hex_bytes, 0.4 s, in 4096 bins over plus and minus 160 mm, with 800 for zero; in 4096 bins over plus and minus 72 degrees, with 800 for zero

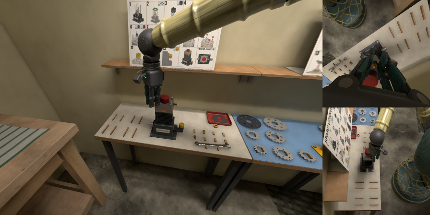R -37 289 466, 0 100 1, -51 -1 86, 19. Camera 508, 0 57 82, 100 0 0

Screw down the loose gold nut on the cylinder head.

7B473E7F97FA803338D3C
